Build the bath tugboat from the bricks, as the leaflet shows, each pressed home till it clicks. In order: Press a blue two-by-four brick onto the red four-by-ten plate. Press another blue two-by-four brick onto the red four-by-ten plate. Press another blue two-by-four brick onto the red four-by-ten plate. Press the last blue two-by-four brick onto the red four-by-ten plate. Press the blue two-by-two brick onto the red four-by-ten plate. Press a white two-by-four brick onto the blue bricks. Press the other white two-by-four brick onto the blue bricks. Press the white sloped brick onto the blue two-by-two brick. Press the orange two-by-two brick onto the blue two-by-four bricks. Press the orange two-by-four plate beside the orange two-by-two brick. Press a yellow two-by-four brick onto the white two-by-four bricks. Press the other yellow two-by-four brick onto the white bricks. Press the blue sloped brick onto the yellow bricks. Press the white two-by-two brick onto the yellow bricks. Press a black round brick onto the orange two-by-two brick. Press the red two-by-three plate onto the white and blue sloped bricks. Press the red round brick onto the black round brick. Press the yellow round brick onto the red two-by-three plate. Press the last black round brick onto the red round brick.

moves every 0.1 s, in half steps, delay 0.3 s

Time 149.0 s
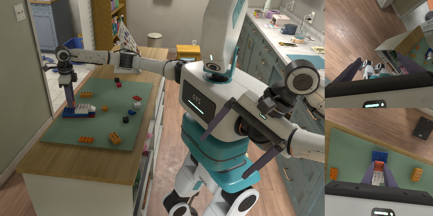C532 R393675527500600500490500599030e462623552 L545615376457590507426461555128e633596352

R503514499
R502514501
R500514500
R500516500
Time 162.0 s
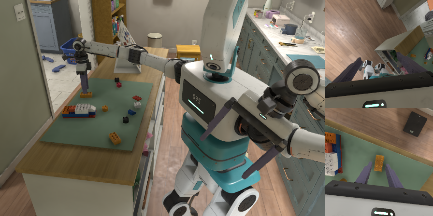C532 R398681574500600500489500599049e472622567 L545615376457590507426461555128e633596352

R500512500
hold
hold
R500500500500500500474
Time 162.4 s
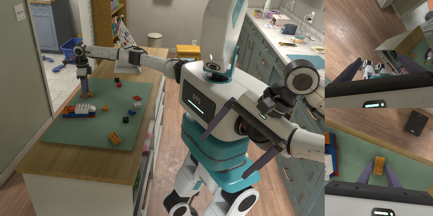C532 R398687574500600500489500599046e472624567 L545615376457590507426461555128e633596352

hold
hold
hold
hold
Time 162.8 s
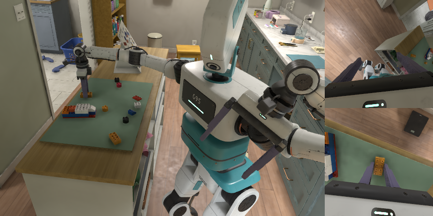C532 R398688574500600500489500599031e472624567 L545615376457590507426461555128e633596352

hold
R501478498
R503456490
R507444463
R510444432
R513454411
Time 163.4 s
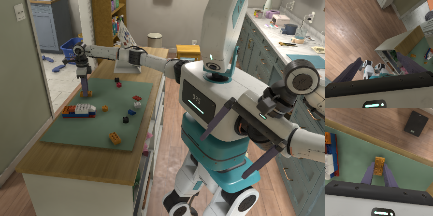C532 R398685574500600500489500599030e473624567 L545615376457590507426461555128e633596352

R517466400
R518476395e492494493
R518482398e486494488
R515492408
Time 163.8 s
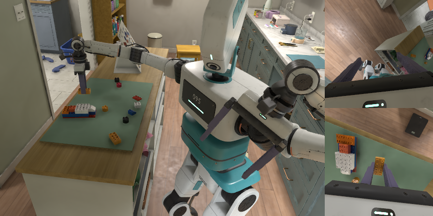C532 R400675561499600501489499599030e474622569 L545615376457590507426461555128e633596352

R513502424
R510514450
R505520475
R500514491
